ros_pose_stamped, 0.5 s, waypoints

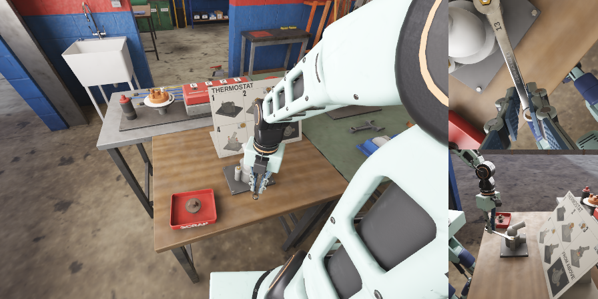R 332 17 957, 0 -2 -100, -38 -93 2, 13. Base. Camera 1 131 1459, 71 -1 -71, -2 -100 0
pose: {position: {x: 0.3318, y: 0.0169, z: 0.9567}, orientation: {x: 0.981, y: -0.192, z: 0.001, w: 0.010}}
gripper: {position: 0.0134}
base: {forward: 0.0000, left: 0.0000, turn_left: 0.000}

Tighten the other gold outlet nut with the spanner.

pose: {position: {x: 0.3319, y: 0.0268, z: 0.9566}, orientation: {x: 0.980, y: -0.199, z: -0.001, w: -0.001}}
gripper: {position: 0.0000}
base: {forward: -0.0003, left: 0.0005, turn_left: 0.001}
